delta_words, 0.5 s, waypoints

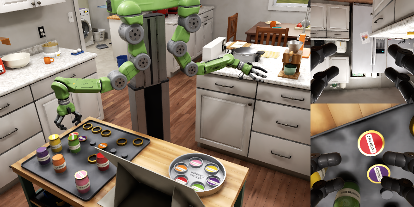R -518 795 1292, -1 100 0, 76 1 65, 48, tips 19 -32 130, 18 32 130, -18 32 131, -18 -32 130. L 693 716 1706, 86 35 -37, 40 0 92, 67, tips 18 42 147, 18 -42 147, -18 -42 147, -18 42 147. Base. Camera 883, -2 46 89, 100 5 0

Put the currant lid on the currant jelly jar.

R right 8 down 38 away 16 ccw 4 close 1t500499500i500500500m500500500r500499500 L left 1 near 1 tipaway 0 open 1t500501500i500500500m500500500r500500500 B500500500
